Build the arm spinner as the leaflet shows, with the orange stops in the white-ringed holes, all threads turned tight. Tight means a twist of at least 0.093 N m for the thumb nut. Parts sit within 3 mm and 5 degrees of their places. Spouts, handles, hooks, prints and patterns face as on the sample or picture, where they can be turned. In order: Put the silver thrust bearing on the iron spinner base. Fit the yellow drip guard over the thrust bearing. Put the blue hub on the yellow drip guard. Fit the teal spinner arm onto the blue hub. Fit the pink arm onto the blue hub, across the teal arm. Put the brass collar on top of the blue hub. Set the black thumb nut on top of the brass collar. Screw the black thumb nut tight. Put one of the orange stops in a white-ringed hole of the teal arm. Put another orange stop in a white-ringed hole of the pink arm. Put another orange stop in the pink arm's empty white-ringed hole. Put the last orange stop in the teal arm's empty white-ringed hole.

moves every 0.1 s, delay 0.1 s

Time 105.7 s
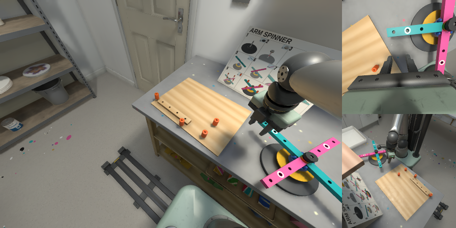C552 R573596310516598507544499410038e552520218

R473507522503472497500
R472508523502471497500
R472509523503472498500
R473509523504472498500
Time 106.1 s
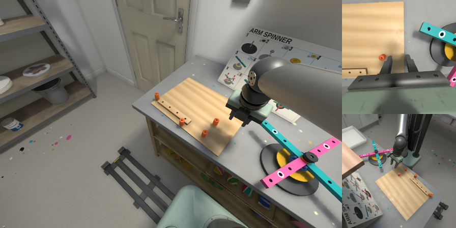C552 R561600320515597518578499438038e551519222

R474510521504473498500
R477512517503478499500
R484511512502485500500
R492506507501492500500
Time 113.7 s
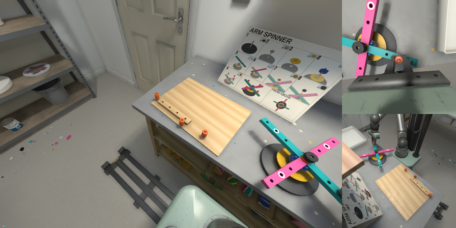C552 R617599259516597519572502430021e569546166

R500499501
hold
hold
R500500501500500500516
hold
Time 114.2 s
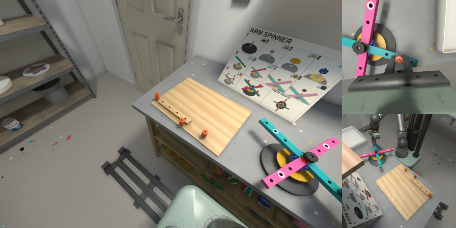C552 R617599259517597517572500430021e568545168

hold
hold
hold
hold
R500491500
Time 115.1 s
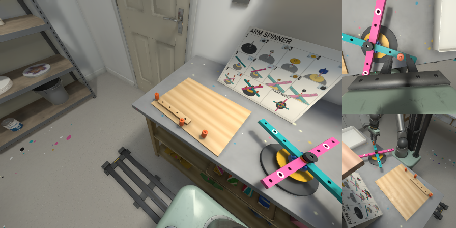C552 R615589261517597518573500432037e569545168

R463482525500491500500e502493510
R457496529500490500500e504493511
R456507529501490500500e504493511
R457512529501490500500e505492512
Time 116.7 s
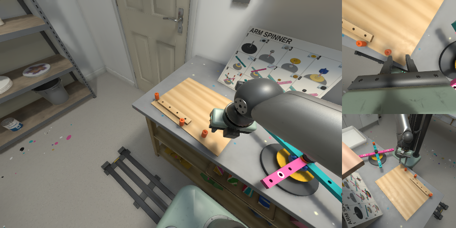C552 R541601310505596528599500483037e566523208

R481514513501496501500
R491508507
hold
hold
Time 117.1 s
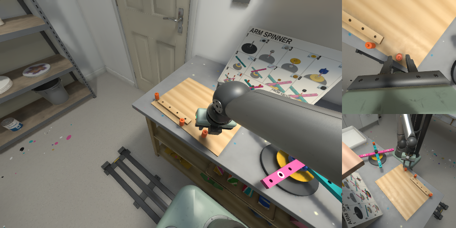C552 R534605315503596529599500488037e560521217

hold
R501508500
R501516501
R500519501
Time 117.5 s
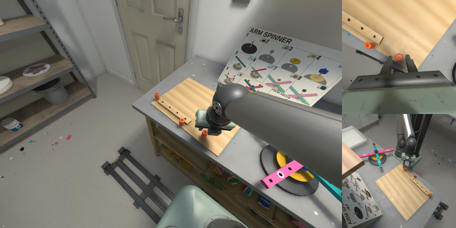C552 R534608315503596529599500488037e560521217

R500518500
R500515500
R500510500
hold
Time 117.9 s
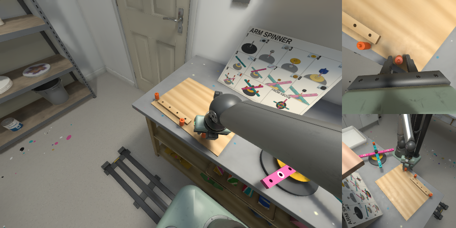C552 R534615315503596529599500488037e557520220

R500501500
R500500500500500500475
hold
hold
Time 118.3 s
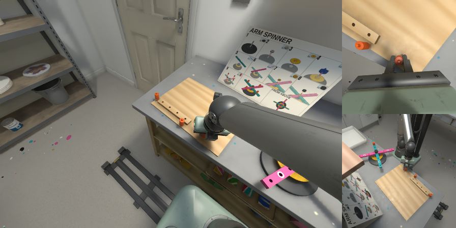C552 R534616315503596529599500488021e557520221

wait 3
R500491500
R502482500
R512474498500501500500
R525470495500503500500e517505480
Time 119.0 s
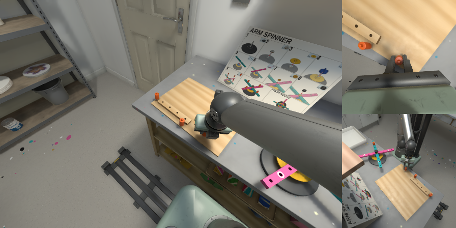C552 R535612315503596529599500488021e558520219

R537473492500505500500e518507478
R545480492500506499500e514507478
R549486491500507499500e510507480
R550489490500507500500e508506482
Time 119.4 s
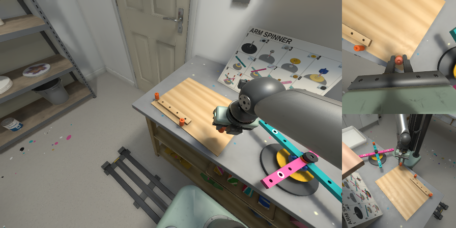C552 R550600312505596529598500482021e565523209

R550491490500506500500e506506484
R550492490500506499500e504505487
R550491490500506499500e503504490
R550491490500506500500e503503492
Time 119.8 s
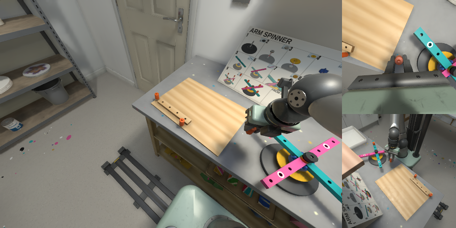C552 R572596308508596529596501472021e568526202

R550491491500507500500e502502495
R550491491500507499500e501501498
R550491490500506499500e501500501
R550491490500506499500e501500504
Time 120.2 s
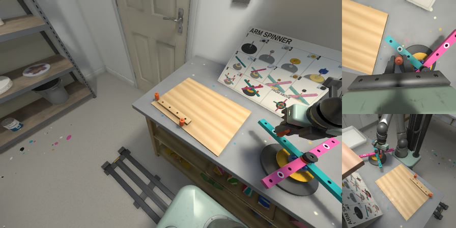C552 R594592303510596528593501463021e570527199

R550492490500506499500e502499507
R550495491500506500500e504498510
R549500491500506500500e505498512
R545506491500506499500e506498512
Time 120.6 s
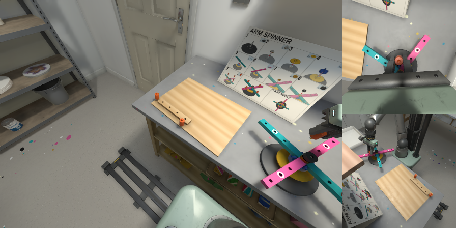C552 R617589299513596526589501455021e571527202

R531512494500505499500e505499510
R516515497
R505510499
hold
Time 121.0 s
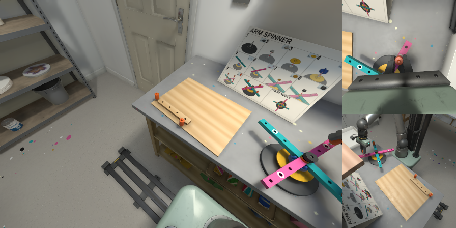C552 R631593296515596525586500449021e573526206

hold
hold
R500500500
R500502500
R500505500
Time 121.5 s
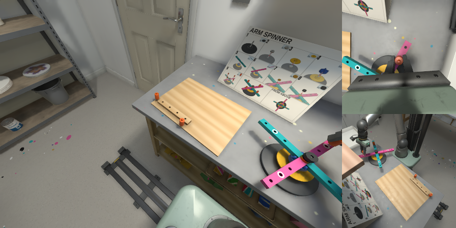C552 R631594296515596525586500449021e573526206

R500505500
R500504500
R500504500499500501500
R500505500498500503500
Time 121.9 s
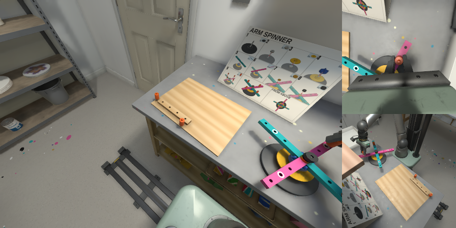C552 R631596296515596525586500449021e574526206

R500505500498501504500
R500505500499501503500
R500505501
R500506500
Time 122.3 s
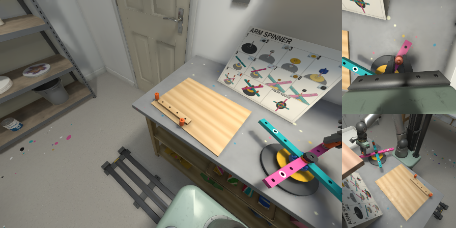C552 R631598296511597523585503448021e575526208

R500506500
R500506500
R500506500
R500506500
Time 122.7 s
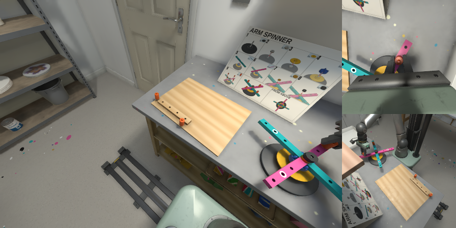C552 R631600296511597523585503448021e576526209

R500505500
hold
hold
R500502500
R500499500500499499500
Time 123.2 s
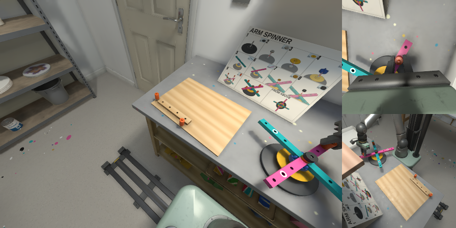C552 R632601296510597523585503448021e576526209

R500496500501499497500
R499495500502500495500
R499496500
hold
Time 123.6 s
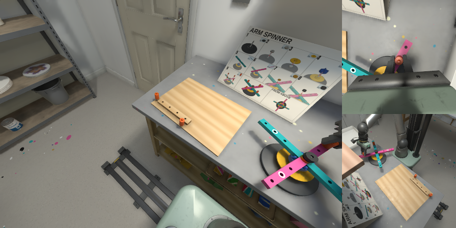C552 R631599296515596525586500449021e574526207

hold
R500500499500500500516
hold
R500500500
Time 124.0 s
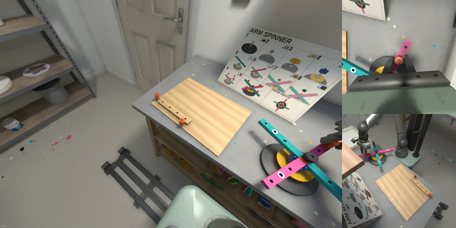C552 R631599296515596525586500449037e573526207

hold
hold
hold
R500491500
R499480500
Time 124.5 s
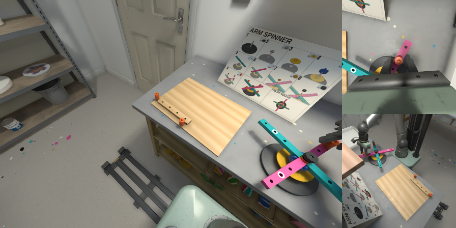C552 R631598296515596525586500449037e573526207

R494470501500499500500
R486466504500498500500e496500494
R470476509500496500500e495500492
R456491513500495500500e494500492
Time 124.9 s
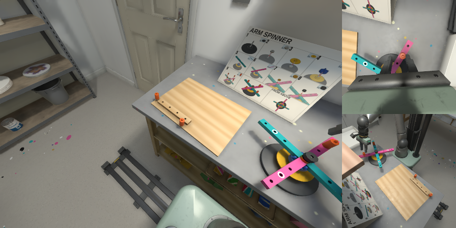C552 R626585297515596526587500451037e571526205

R450501514500494500500e495501493
R450506514500493501500e497501495
R449508514500493501500e498500498
R449509515500493500500e498499500
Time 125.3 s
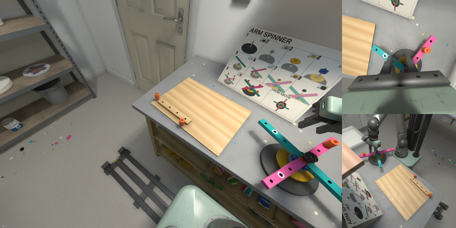C552 R605586304512596527591500459037e569526202

R449509514500493500500e498499503
R449510514500494501500e498498506
R449509514500494501500e497497509
R450509514500493501500e496496512
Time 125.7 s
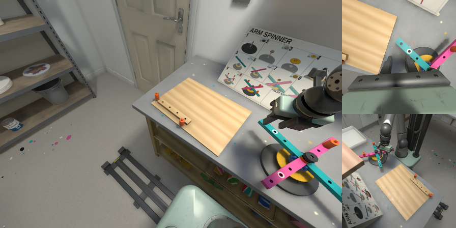C552 R582590310510596528595500468037e568525204

R450509514500493500500e495495514
R450509514500493500500e493494517
R449509515500493501500e491494519
R449509515500494501500e489495520
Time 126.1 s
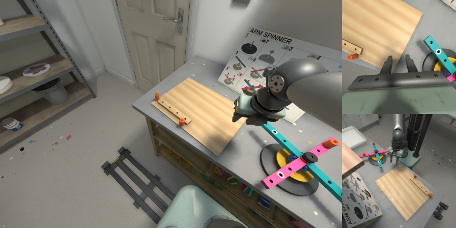C552 R559594316507596528598499478037e565523210

R450509514500494500500e487495521
R450509514500493500500
R450509514501493501500
R450509514501493501500
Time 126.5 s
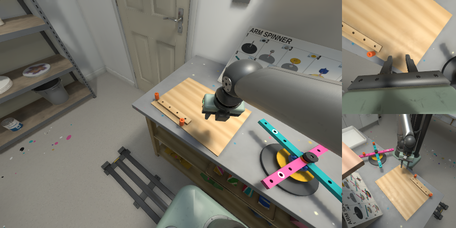C552 R537598323504596529599499488037e559520220

R451510514500494501500
R454512513500494500500
R466512509500495500500
R478511505
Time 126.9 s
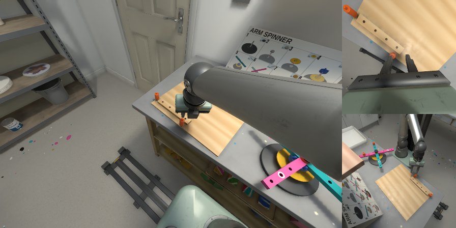C552 R516603329501596529600499497037e549519231

R490507503
R497502501
hold
hold
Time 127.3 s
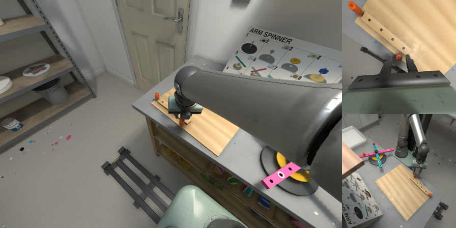C552 R512606330501596529600500498037e545519234

R501508500
R501516501
R500519501
R500518500
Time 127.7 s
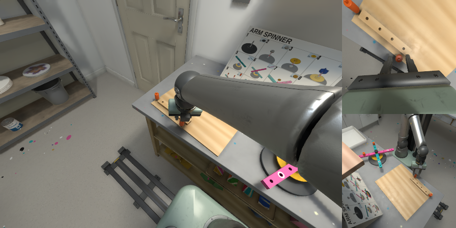C552 R512610330501596529600500498037e544519235

R500514500
R500510500
hold
hold
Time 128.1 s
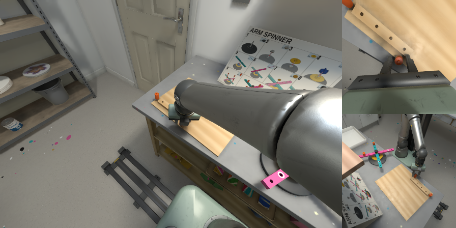C552 R512616330501596529600500498037e542519238

R500500500500499500475
hold
hold
hold
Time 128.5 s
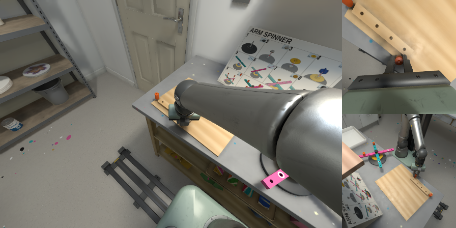C552 R512616330500596529600500499021e542519238

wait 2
R500492500
R502483498500501500500
R512477490500502500500
R524477481500503500500
R533480474500504500500e534501467
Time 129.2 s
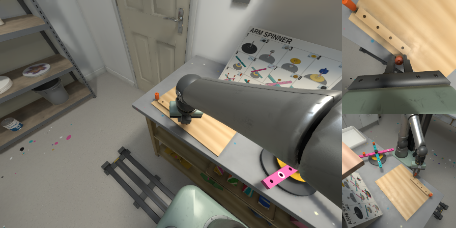C552 R514609328501596529600500498021e546519233

R536485471500505500500
R538488469500505500500
R539490468499505500500
R539491469499505500500
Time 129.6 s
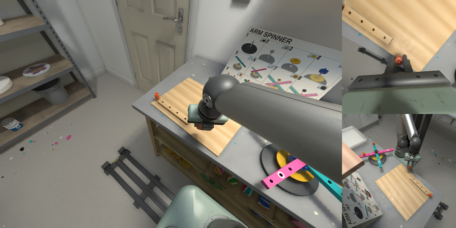C552 R530602316502595530600501491021e561521217

R538491469500505499500e526515462
R538490468500505499500e525518461
R539490469499505500500e520520461
R539490469499505500500e516521462
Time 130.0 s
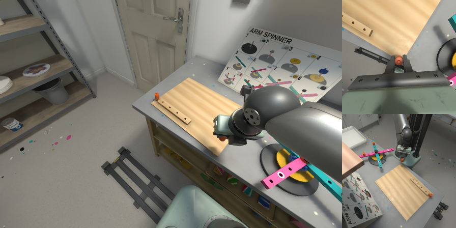C552 R547598301504595529599501484021e573528199

R539491469499505499500e513523462
R539491468500506499500e509524463
R538491469500505500500e506524464
R538494469499505500500e503524468
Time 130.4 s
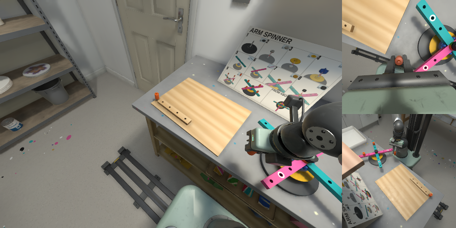C552 R564594287507596529597500476021e579538182

R536498472499505500500e501523472
R527503479500503499500e500518479
R517507487500502499500
R507506494
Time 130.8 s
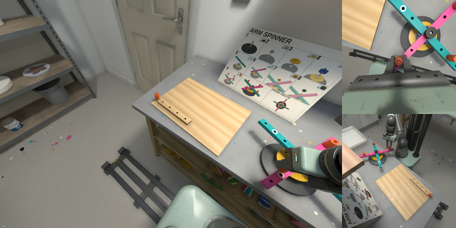C552 R579593275508596528595501470021e580549169

hold
hold
hold
hold
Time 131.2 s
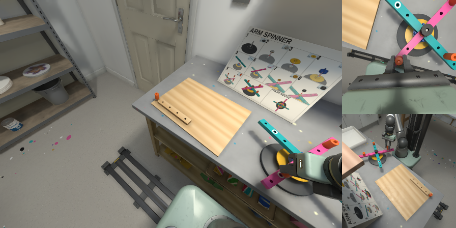C552 R581594274509596528595500469021e580550168

R500501501
R501502501
R501503500
R500504500
R500505500500500499500
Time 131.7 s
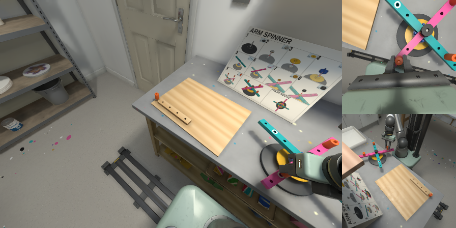C552 R581595274509596528595500469021e580550168

R500505500500500498500
R499504499501500497500
R499505500502500497500
R499505500501500498500
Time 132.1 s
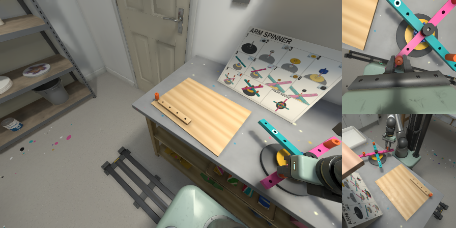C552 R581597274512595529595497469021e579550167

R500505500500500499500
R500505500
R500506500
R500506500
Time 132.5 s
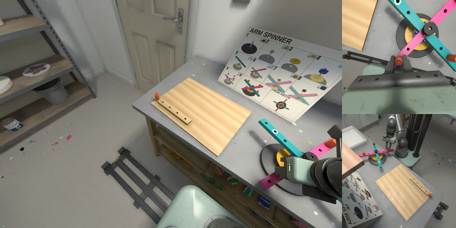C552 R581599274514595530595496469021e578550166

R500506499e503502499
R500505499e503502499
Re501501500
R500504500
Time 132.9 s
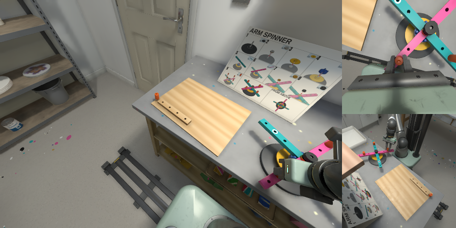C552 R581601274514594530595496469021e579551166

hold
hold
R500501500
R500498500499500502500
R501496500498500504500
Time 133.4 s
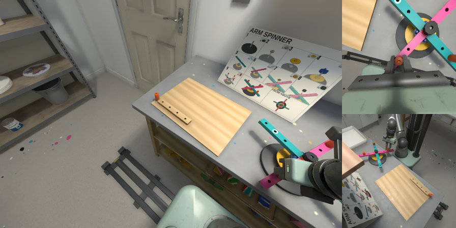C552 R581600274514594530595496469021e579551166

R501495500498500505500
hold
R500499500
hold
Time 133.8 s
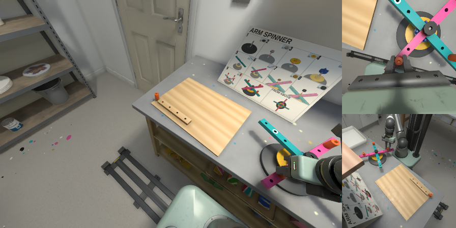C552 R581599274509596528595500469021e580550167

hold
R500499500500500500516
hold
R500500500
hold
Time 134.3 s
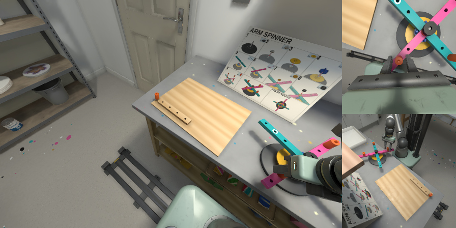C552 R581599274509596528595500469037e580550167

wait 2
R500490500
R499479501e501497504
R494467506500499500500e502492510
R488460512500498500500e500485517
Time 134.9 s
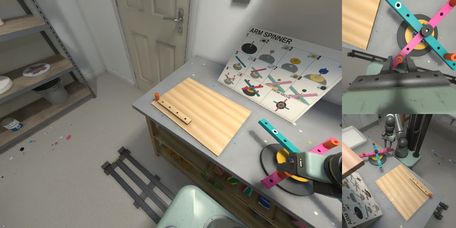C552 R580592274509596528595500469037e580549168

R477467522500497500500e498478526
R468480532500496500500e496473533
R463493537500495500500e493472537
R461502538500495500500e491474537
